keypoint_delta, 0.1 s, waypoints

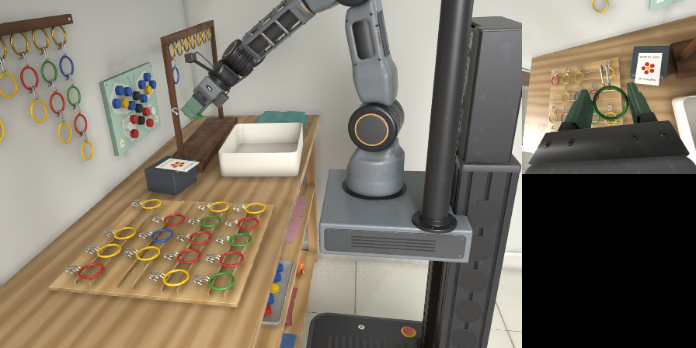R -204 307 1144, -74 68 -2, 12 16 98, 54. Base. Camera 580, -3 40 91, 100 7 0

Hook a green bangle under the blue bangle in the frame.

R522497567478475517478470508 B500500499
